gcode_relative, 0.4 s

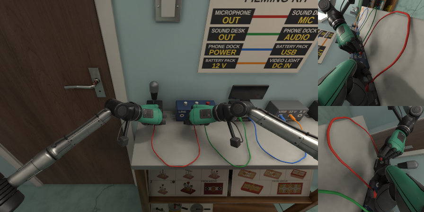R 581 -145 35, 56 5 -83, 1 100 7, 0, tips 18 37 106, 20 53 108, 7 45 63, -10 43 56, -22 41 52. L 581 18 34, 55 -6 -83, 0 100 -7, 0, tips 18 -37 107, 20 -53 108, 7 -45 63, -10 -43 57, -22 -42 51. Base. Head 0 34. Camera 124 0 498, 78 0 -63, 0 -100 0

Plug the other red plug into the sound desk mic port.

T1 G91 G1 X10.3 Y-0.5 Z-0.2
T1 M100 (thumb) 0.3 4.1 -2.1
T1 M100 (index) 0.3 -5.1 -3.1
T2 G91 G1 X10.2 Y1.0 Z-0.2 A0.0 B0.0 C0.0 S0.3
T2 M100 (thumb) 0.9 -5.3 -3.4
T2 M100 (index) 0.9 5.5 -3.4
M100 (base) -0.4 0.0 0.0
